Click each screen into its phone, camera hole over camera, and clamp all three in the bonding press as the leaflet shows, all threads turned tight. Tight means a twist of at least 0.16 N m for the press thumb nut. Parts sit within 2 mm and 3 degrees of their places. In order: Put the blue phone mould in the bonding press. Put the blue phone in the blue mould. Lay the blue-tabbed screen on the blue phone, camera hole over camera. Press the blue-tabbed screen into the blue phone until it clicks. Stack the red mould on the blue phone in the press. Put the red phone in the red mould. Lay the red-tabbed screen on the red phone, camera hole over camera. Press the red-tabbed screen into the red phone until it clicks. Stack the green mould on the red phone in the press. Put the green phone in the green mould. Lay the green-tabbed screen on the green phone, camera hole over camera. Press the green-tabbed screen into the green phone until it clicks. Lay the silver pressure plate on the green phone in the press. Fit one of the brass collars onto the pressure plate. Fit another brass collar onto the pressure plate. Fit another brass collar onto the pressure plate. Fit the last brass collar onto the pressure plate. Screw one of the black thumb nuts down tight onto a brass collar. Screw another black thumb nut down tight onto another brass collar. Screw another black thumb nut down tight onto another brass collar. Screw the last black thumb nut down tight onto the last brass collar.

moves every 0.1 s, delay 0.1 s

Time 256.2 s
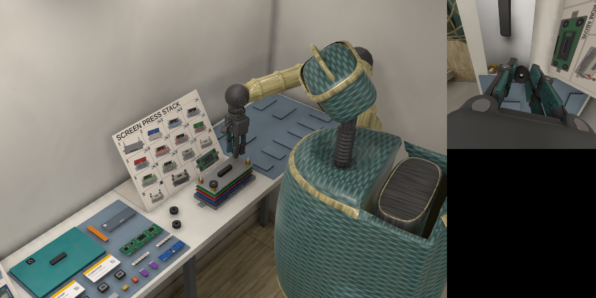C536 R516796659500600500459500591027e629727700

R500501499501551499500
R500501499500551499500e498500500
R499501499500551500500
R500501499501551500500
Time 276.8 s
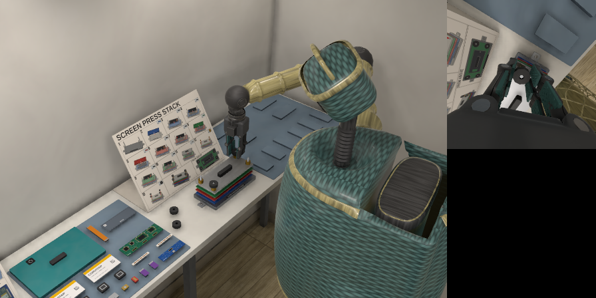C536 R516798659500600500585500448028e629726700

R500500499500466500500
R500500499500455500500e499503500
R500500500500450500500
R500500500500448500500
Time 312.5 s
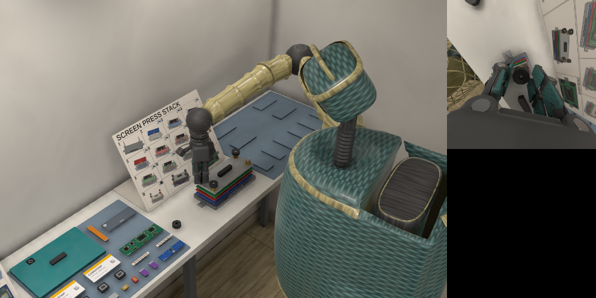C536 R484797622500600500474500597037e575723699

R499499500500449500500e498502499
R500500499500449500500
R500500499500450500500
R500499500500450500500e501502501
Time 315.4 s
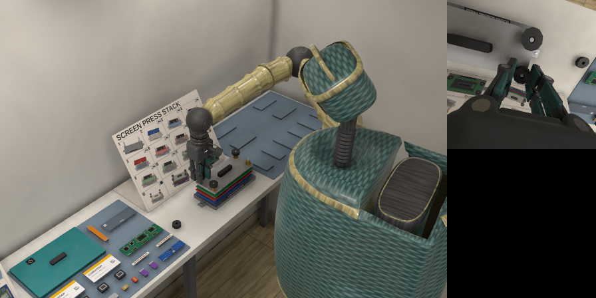C536 R484797622500600500419500442028e576725699

R499500499501550500500
R499500499501550500500e499499500
R499500499501551500500
R498500499501551500500e497499499
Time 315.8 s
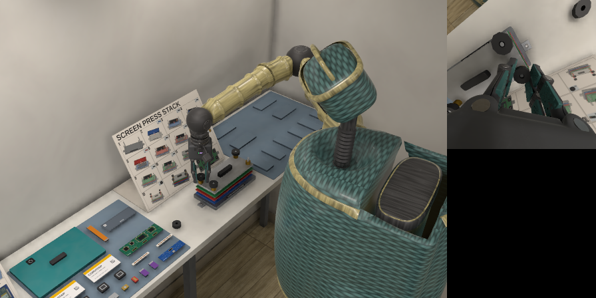C536 R484797622500600500400500504028e576725699

R498500499501550500500
R498500499500550500500
R498500499500550501500e499499499
R498499499501551501500
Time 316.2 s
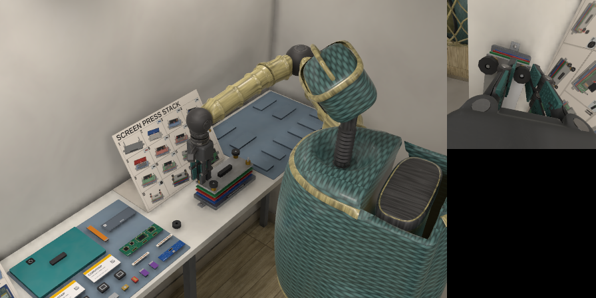C536 R484798622500600500437500578028e575724699

R498499500501551500500e499500500
R498499500501550500500
R498499500501550501500
R498499500501551501500e499498499
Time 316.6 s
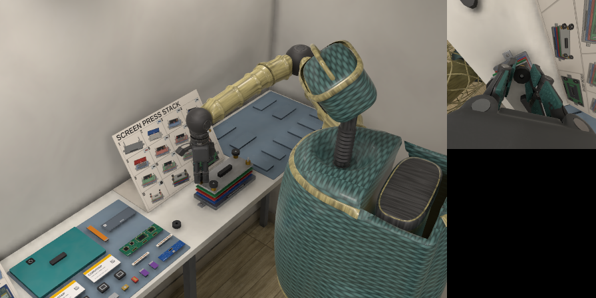C536 R484798622501600499508501600028e575723699

R498499500501551500500
R498499500502550500500
R498499501502550500500e499498500
R499499501501551500500
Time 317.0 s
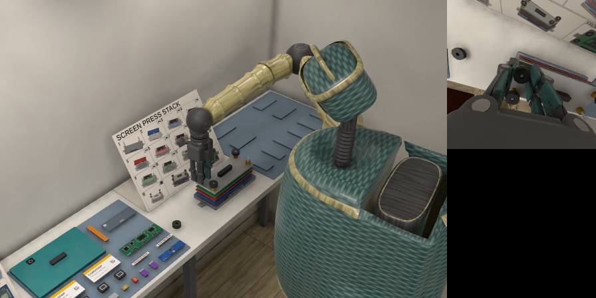C536 R484798622500600499568500573028e575722699

R499499501501551500500
R499499501502550500500e498496499
R499499501502543500500
R499499501501533499510
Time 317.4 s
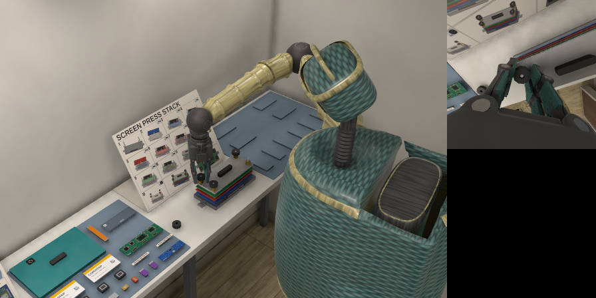C536 R484798622500600499600500506028e575722699

R500499501501510500509
R500500501501486500500e499503500
R500500499500466500500
R500500499500454499500
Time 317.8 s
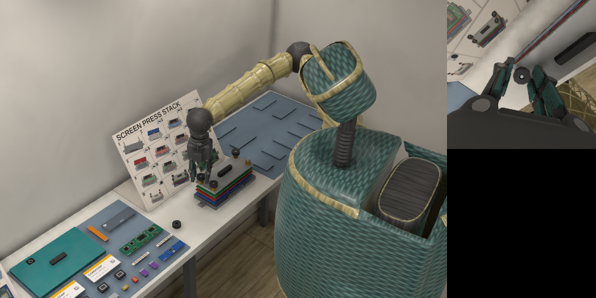C536 R484798622500600500599500489037e575721699

R500500499500450500500e498503499
R500500499500449500500
R500500500499449500500e502503501
R499499500499449500500
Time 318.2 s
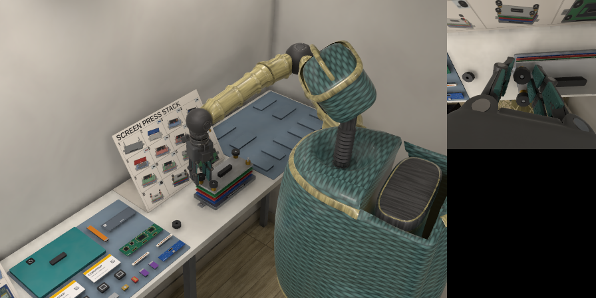C536 R484798622500600500576500565037e575722699

R500500500500449500500e500502500
R500500499500449500500
R500500499500449500500e499504500
R500499500500449500500
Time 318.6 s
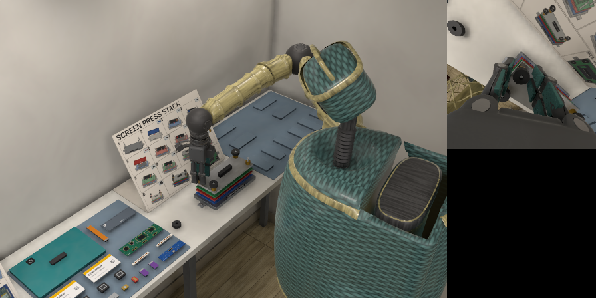C536 R484798622500600500519500598037e575723699

R500500500499449500500e500504500
R500500500499449500500
R500500500500449500500e500503500
R500500500500448500500
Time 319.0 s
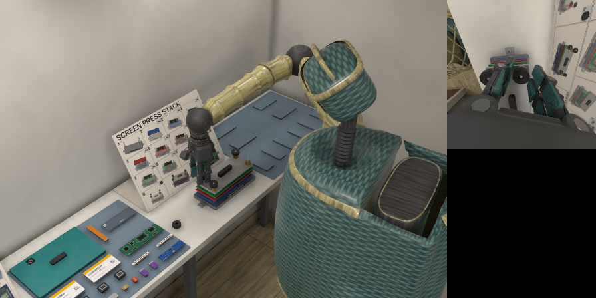C536 R484798622500600500437500578037e576724699

R500500499500448500500
R500499499500449500500e498502499
R500499499500449500500
R500500500500449500500
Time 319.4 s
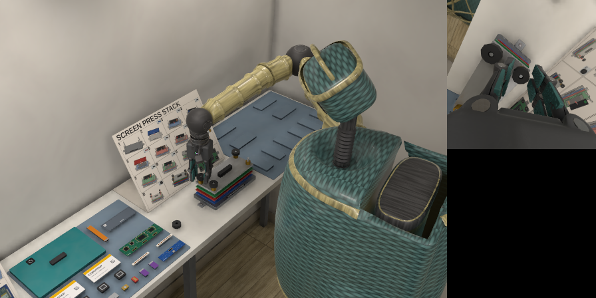C536 R484798622500600500402500521037e575725699

R500500500500449500500e500502500
R500500499500449499500
R499500500500449499500e498504500
R499500500500449500500
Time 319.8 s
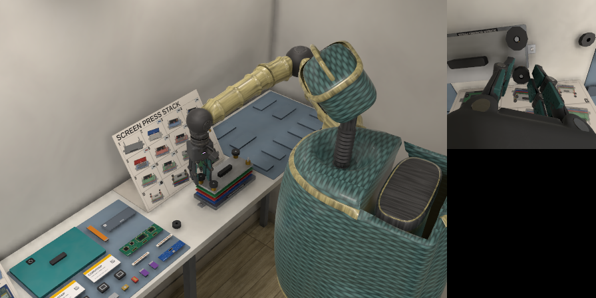C536 R484798622500600500415500447037e575725699

R500500500499449500500
R501500499499455500500e501501500
R500500499500465500480
R500500500500478500500
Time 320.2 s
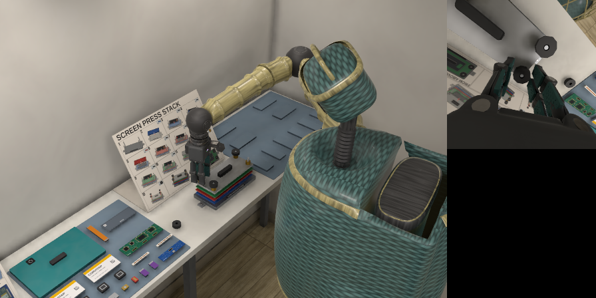C536 R484798622500600500473500404037e576726700

hold
hold
R500499499500500500500
hold
hold
